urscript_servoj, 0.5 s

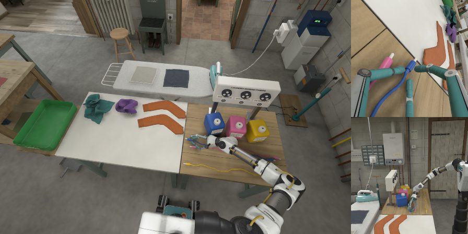R joints 52 48 -83 98 102 -26 10, 570 -41 17, 24 77 -59, 91 3 41, 25, tips 0 -18 199, 17 9 200, -17 10 199. Torso joints 454. Base. Camera 46 1 1146, 53 8 -85, 15 -99 0
servoj([0.9069, 0.8445, -1.4509, 1.7105, 1.7722, -0.4480, 0.1717])
rq_move(218)
set_thumb([0.000, -0.018, 0.199])
set_index([0.017, 0.009, 0.200])
set_middle([-0.017, 0.010, 0.199])
set_torso([0.454])
set_base([0.000, 0.000, 0.0000])

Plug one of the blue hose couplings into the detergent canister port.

servoj([0.8996, 0.8356, -1.4637, 1.7085, 1.7523, -0.4341, 0.1855])
rq_move(239)
set_thumb([0.000, -0.011, 0.200])
set_index([0.008, 0.004, 0.200])
set_middle([-0.010, 0.006, 0.200])
